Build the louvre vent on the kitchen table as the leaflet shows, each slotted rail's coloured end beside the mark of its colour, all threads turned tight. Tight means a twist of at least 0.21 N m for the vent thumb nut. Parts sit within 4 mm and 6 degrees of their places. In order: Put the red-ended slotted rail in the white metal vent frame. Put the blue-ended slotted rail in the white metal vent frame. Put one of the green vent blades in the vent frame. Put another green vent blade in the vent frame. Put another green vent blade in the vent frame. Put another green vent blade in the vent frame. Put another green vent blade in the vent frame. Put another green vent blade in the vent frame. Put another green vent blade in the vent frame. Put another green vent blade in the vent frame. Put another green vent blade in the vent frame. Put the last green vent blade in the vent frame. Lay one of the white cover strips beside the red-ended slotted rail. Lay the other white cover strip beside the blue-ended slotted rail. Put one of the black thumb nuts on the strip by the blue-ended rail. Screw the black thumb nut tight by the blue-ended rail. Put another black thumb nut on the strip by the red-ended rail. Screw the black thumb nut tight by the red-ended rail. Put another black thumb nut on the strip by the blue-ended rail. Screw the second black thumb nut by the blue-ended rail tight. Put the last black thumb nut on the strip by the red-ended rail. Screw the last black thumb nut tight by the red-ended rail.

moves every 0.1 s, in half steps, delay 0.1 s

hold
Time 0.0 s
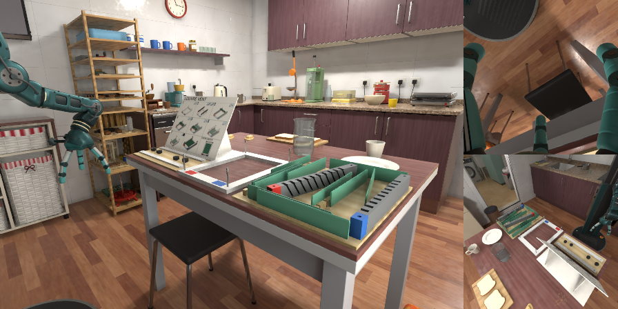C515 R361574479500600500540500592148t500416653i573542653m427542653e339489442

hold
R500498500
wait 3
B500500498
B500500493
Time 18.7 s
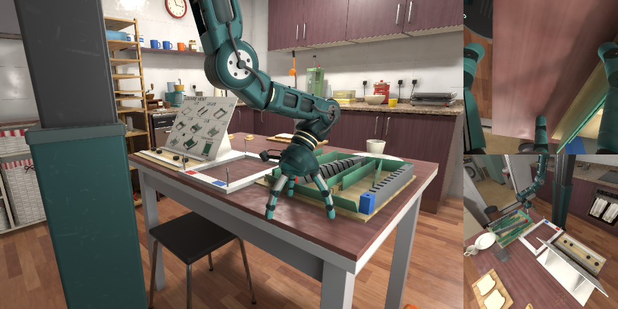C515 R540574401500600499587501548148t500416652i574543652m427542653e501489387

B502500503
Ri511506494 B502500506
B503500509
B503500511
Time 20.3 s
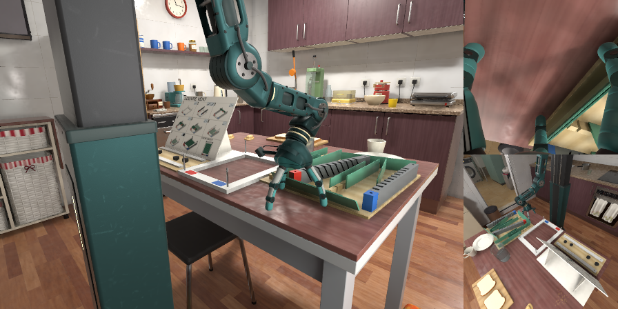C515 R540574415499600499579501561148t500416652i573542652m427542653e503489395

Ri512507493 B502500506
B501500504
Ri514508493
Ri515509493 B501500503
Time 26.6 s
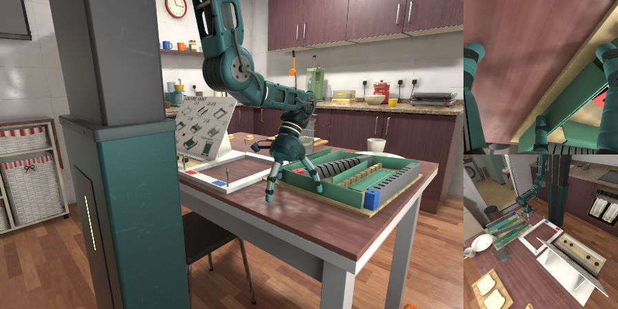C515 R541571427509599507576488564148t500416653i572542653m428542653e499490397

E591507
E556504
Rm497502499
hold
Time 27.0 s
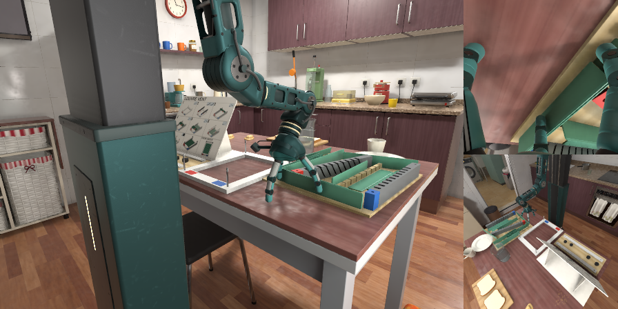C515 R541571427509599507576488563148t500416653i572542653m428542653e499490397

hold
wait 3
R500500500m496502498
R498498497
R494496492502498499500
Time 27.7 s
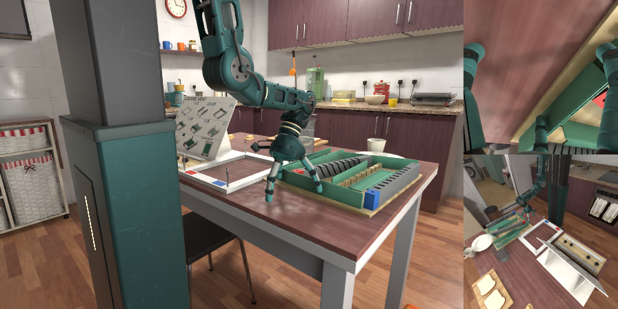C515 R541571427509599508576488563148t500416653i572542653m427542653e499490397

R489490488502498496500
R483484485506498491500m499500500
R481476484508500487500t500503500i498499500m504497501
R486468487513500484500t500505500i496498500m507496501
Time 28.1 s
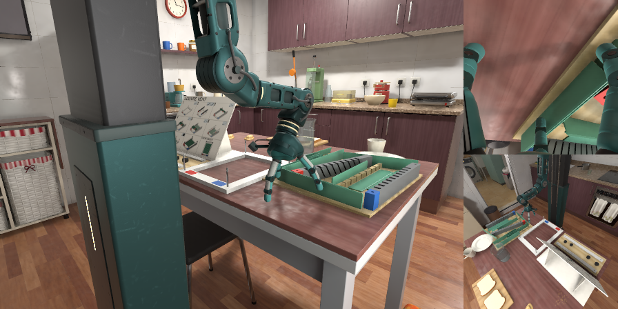C515 R539569426512599510575484564148t500416653i572542653m424544651e495491393

R493460493515500480500t500505500
R496456498517500476500t500501500i500500499m501499501
R500454500516502474500t500506502i492496502m508495503
R509454506516512477500t500500499i499499500m502499500
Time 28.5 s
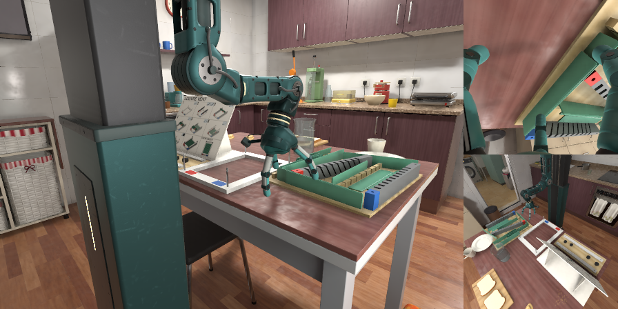C515 R538561424525595520572468561142t500421653i569540653m431540652e484491385

R522454519515526483500t500502501i495497502m505497502
R543464534510544493500t500510501i485492502m514492502
R561474546503558505500t500503500i498499499m501500499
R570480552504564512500t500507499i496498498m503498498
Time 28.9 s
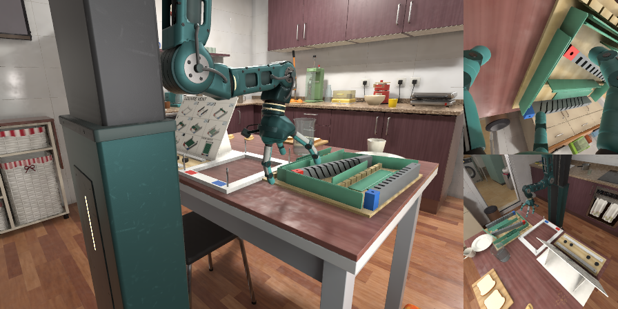C515 R542552427540589522577454545131t500424654i563536655m437537655e481491382

R571480553506566515500t500506498i497498497m502499497
R568478550510566518500t500508499i493496498m506497498
R567478548514566520500t500508499i491495499m508495499
R566478547517564517500t500508500i489494500m510494500
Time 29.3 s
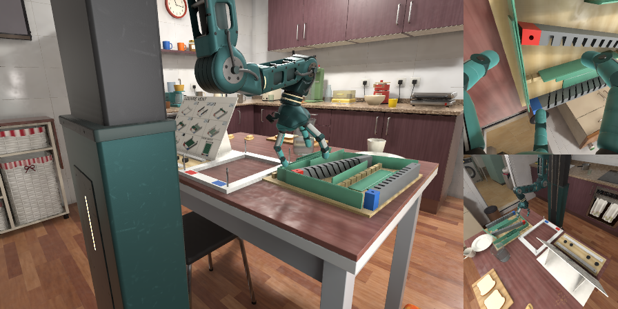C515 R556548438538592507592462503113t500434652i555532652m443533653e497491395

R566478547517564515500t500508500i489494500m511494500
R567480548516564516500t500507500i489494500m511494500
R568480550512566518500t500506500i489494500m510494500
R568480550511564519500t500507500i490494500m510494500
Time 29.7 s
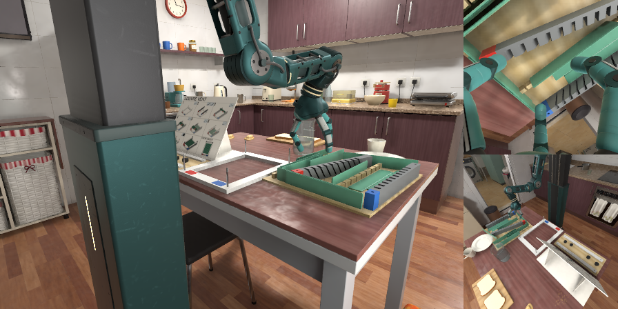C515 R569544448529596502587475458089t500444652i543525652m455526652e513487404

R567478548510564522500t500507500i490494500m510494500
R563480546508558526500t500510500i490494500m510494500
R557482543507552527500t500512500i496498500m509495500
R544486533505538521500t500512500i496498500m504497500
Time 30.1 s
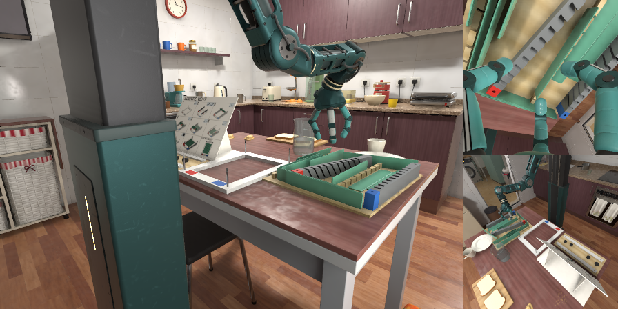C515 R583540458513599498563491423066t500452652i532518652m466520653e529478412

R528492520503526515500t500512500m504498500
R514496510503512508500t500507498i488493496m512493496
Rt500501500i499499500m502499500
Rt500502500i498499500m502499500
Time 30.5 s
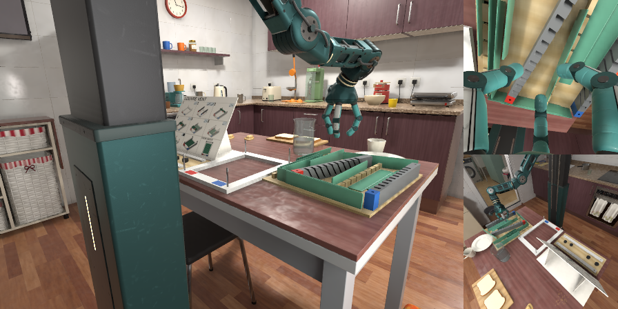C515 R589538463500600499546499411047t500467652i527515652m473515652e540469416

Rt500511498i492495497m509495497
Rt500501501i503502501m497502501
R500510500t500499501e499510498
R500524500e499526498
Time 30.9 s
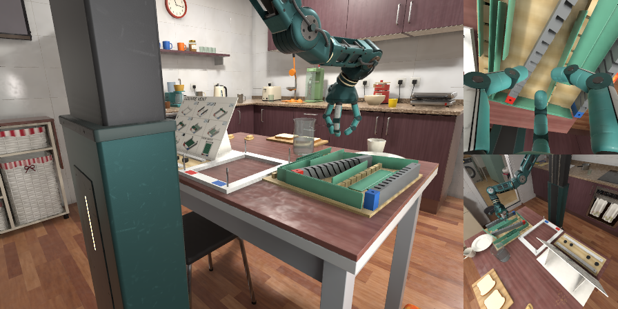C515 R589538463500600500546500411032t500473651i520512650m480511650e540469416

R499542498e500540500
R500552500e500544500
R500556500e501544502
R501548502e500544500
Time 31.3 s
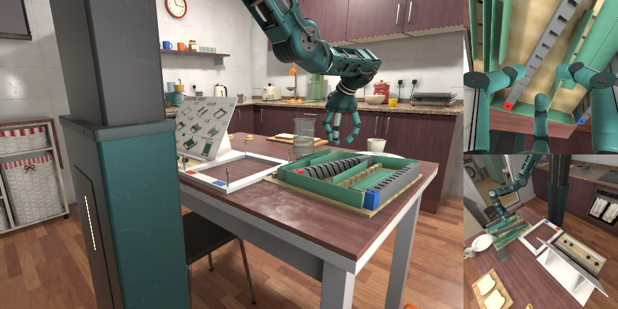C515 R589545462500600500546500411046t500468653i527516652m473516652e540476416

R500546500e500544500
R500544500e500544500
R500542500e500544500
R500532500e497548499
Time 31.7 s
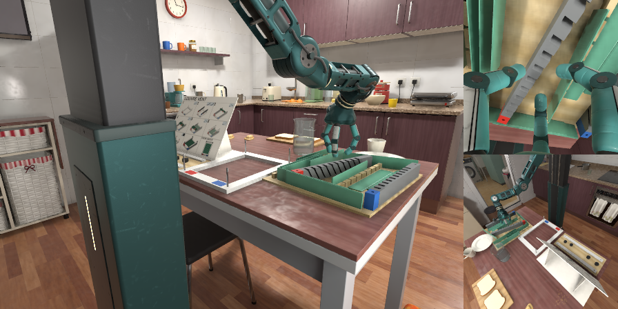C515 R589555463500600500546500411046t500468653i527516652m473516653e540485416

Re496534498
R500504500
hold
hold
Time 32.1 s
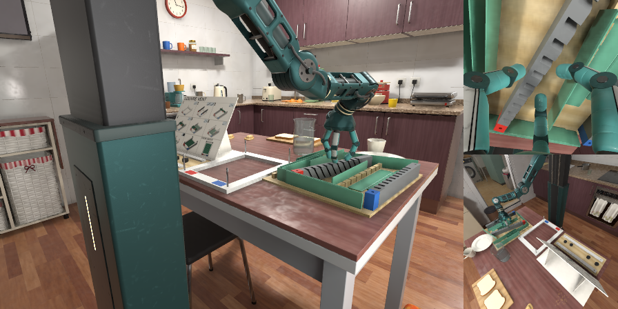C515 R589559463500600500546500411047t500468653i527516652m473516653e539491416

hold
R499516498500502500500
R497530495500504500500
R495538496
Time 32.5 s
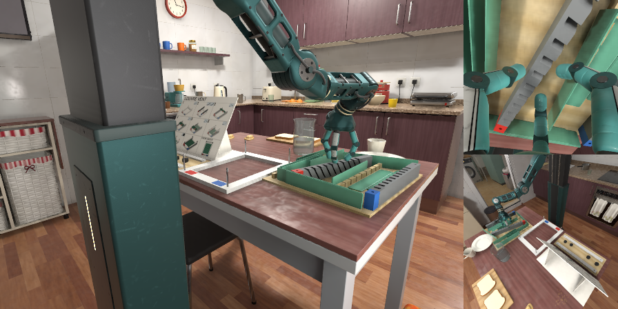C515 R589560463501600500546500411047t500468653i527516652m473516653e540491416

R499536498
R500522500
R500508500
hold
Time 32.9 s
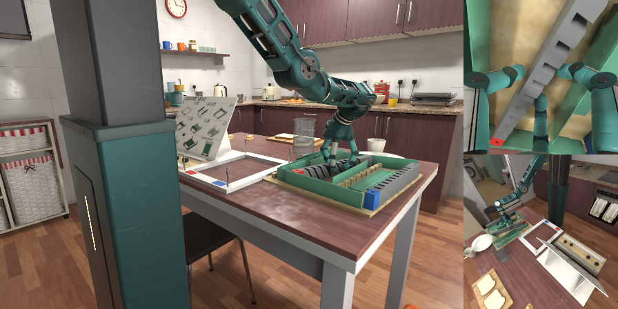C515 R588567462500600500544500410047t500468653i527516652m473516653e541490417

Rt500503500i498499500m503499500
Rt500509500i493496500m507496500
Rt500512500i490494500m510494500
Rt500502499i497499499m503498499
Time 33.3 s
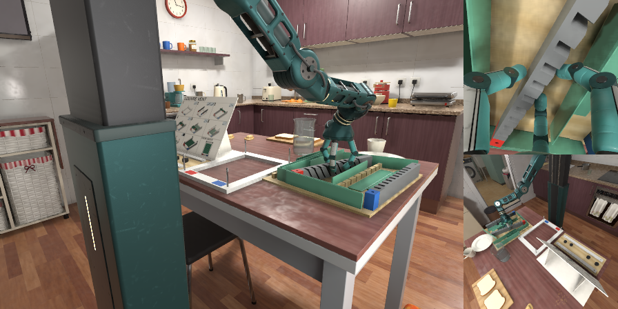C515 R588567462500600500544500410042t500471653i526515652m475515653e540490416

Rt500508496i490494495m511494495
Rt500517491i480489488m521488487
Rt500523488i475485484m526485483
Rt500524488i479488488m522487487
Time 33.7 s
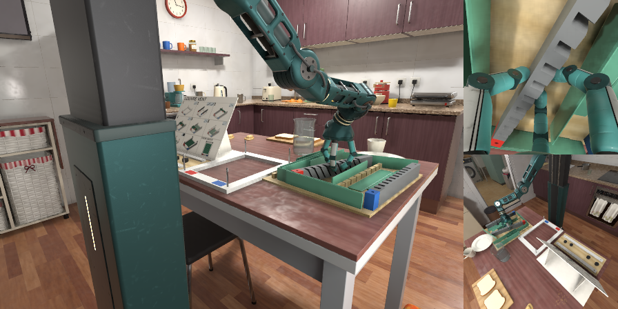C515 R588567462500600500545499410030t500475652i520511651m480511651e540490416

Rt500527487i483490491m519488489
Rt500526488i487491493m513491493
Ri488490493m512490493
Ri488490492m512490492
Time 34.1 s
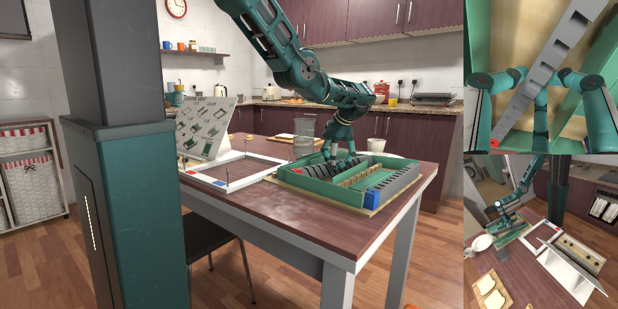C515 R588567462500600500544500410020t500473653i513507648m488507648e540490416

R500498500501502502500t500527487i488489492m512489492
R501498502501504502500i489488492m512488492
R501498502500506500500i489488493m511488492
R501496502500506500500i490487493m511487492
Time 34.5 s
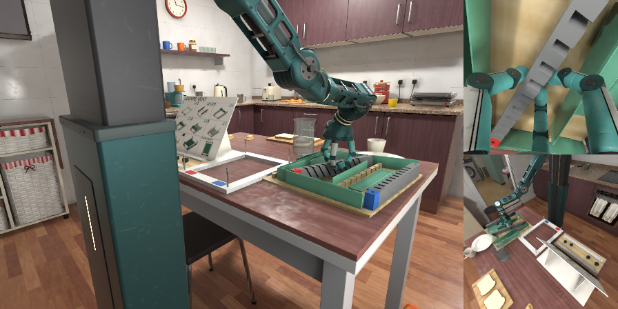C515 R588567462500600500543500410021t500473653i513507648m488507648e540490416

R498494501500506500500i490487492m510487492
R498490501500506500500i490486492m510487492
R497484499t500527486i491486492m509486492
R500474500t500528486i491486493m509486493
